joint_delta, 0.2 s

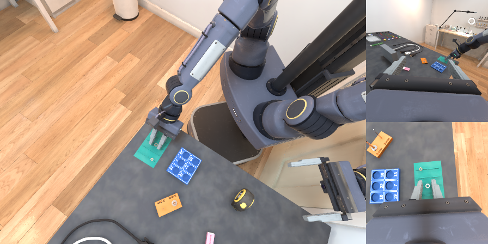R joints -48 58 -25 93 47 14 126, 530 125 810, 40 39 -83, 70 -72 0, 23. L joints 52 -16 -48 139 63 88 32, 223 376 1010, 97 -17 -15, -17 -99 1, 110. Torso joints 427. Camera 553 301 1444, -20 -34 -92, -96 26 11

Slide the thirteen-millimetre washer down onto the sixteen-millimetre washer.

R504502504500501496497497
